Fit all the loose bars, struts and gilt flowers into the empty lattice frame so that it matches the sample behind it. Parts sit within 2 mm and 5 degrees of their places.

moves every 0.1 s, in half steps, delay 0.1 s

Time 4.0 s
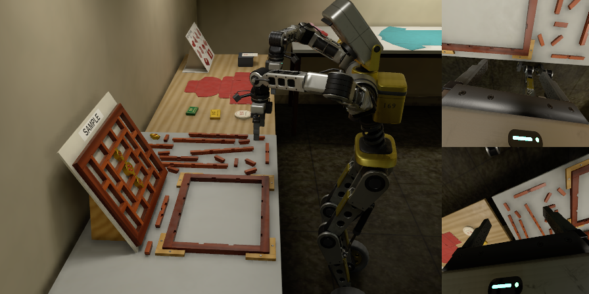C529 R554682721500600500476500403110e592638782 L530693636500600500524500597110e588632594

hold
R500504500 L500504500
R500518500e500518500 L500518500e500518500
R500534500e500536500 L500534500e500536500
R500546500e500544500 L500546500e500544500
R500552500e499546502 L500552500e498544499
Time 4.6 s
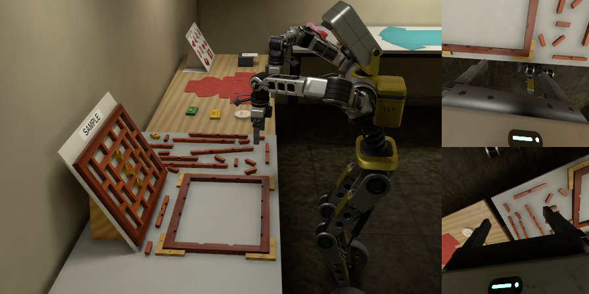C529 R554688721500600500476500403110e592642782 L530699636500600500524500597110e588636594

R500548500e499544502 L500548500e498542499
R500540500e500540500 L500540500e500540500
R500538500e500540500 L500538500e500540500
R500538500e500540500 L500538500e500540500
R500534500e501536498 L500534500e502538501
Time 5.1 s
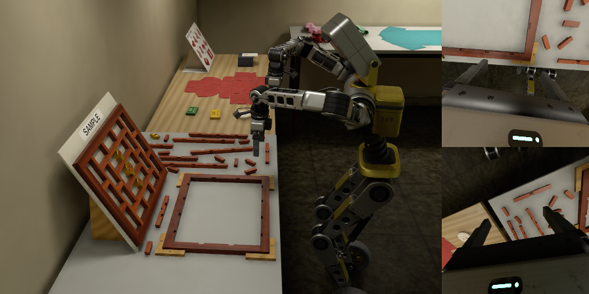C529 R554700721500600500476500403110e591654782 L530711636500600500524500597110e588647594

R500522500e502528497 L500522500e502530501
L500506500
hold
hold
hold
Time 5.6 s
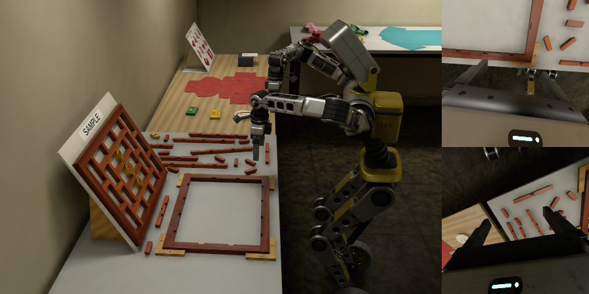C529 R554704721500600500476500403110e592660782 L530715636500600500524500597110e588653594

hold
B500500502
B498500508
B496500517
B494500528
L501500498 B492500537
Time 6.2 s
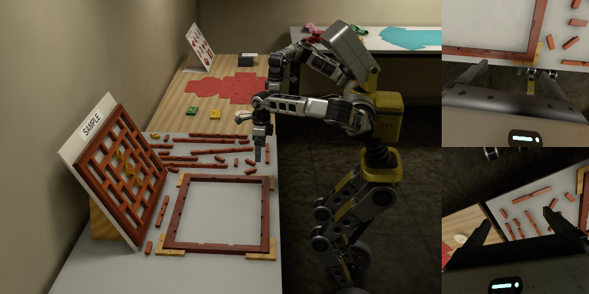C529 R554704719500600500478500402110e590660780 L532715633500600500522500598110e591653592

R500500497 B489499546
L502500497 B488499554
B486499561
B485499566
B484499571
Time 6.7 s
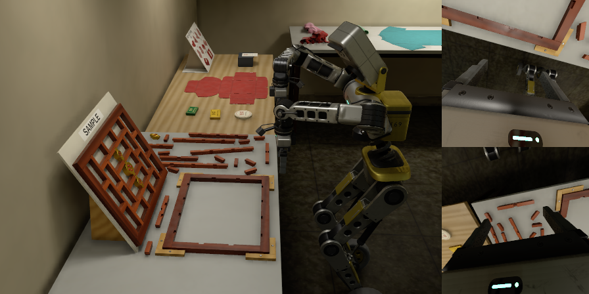C529 R557704699500600500497500400110e582660766 L552715611500600500503500600110e618654582

B484499575
B483499578
B482499579
B482499579
B483499577
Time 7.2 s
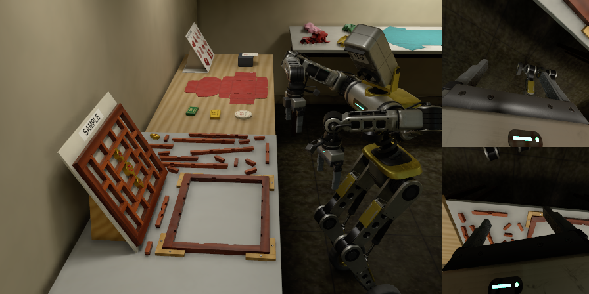C529 R570704671500600500526500403110e574660742 L590715585500600500474500597110e662654576

L500500500 B484499575
B484499572
B485499567
B486499560
B488499553
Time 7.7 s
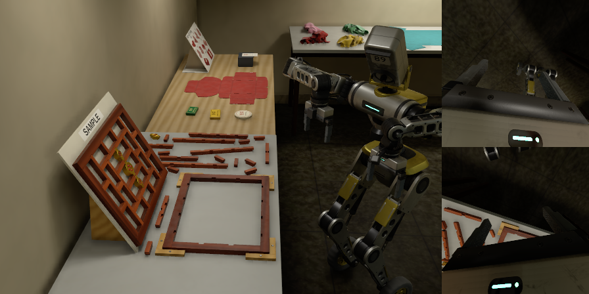C529 R589704648500600500552500414110e573660718 L633715571500600500448500586110e704654583

L497500500 B490499546
B492500538
B494500529
B496500519
R497500500 L497500500 B498500509
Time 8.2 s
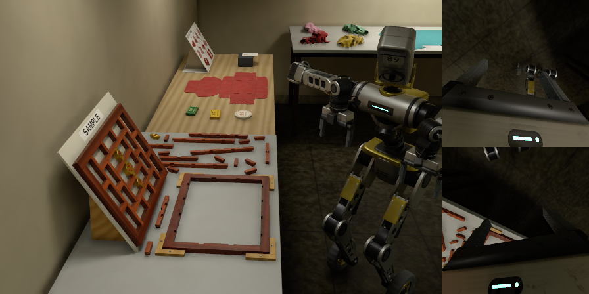C529 R603704638500600500565500424110e576660704 L659715569500600500435500576110e727654592

R496500502
hold
hold
hold
hold
B505500504
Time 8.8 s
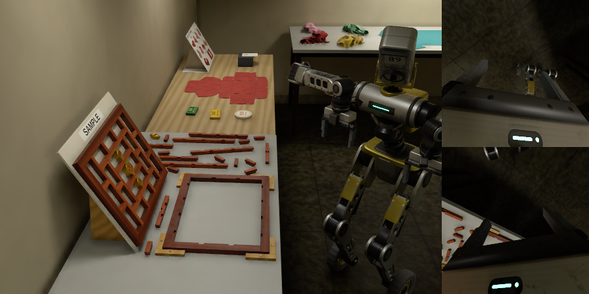C529 R604704637500600500566500425110e576660703 L661715569500600500434500575110e729653593

B517500512
B531501523
B544501532
L500502497 B553502538
B557502541
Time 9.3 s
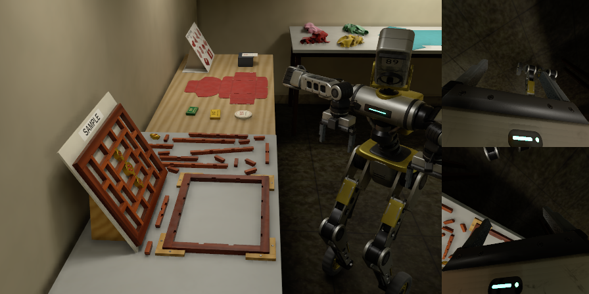C529 R600704624500600500571500429110e567660688 L661715560500600500429500571110e727653588

L501502498 B557502542
R501500498 B553502540
B546502534
B534501525
L500498503 B520500515
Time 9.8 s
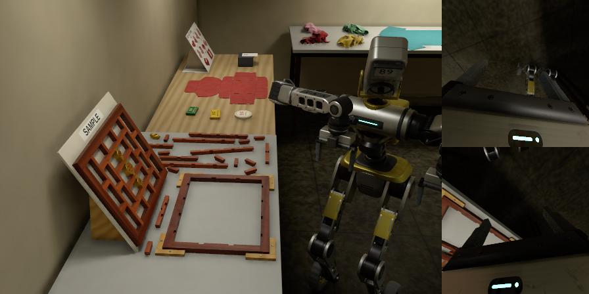C529 R592704591500600500581500441110e551660649 L662715537500600500419500559110e723654575

R501498506 L499496504
hold
hold
hold
hold
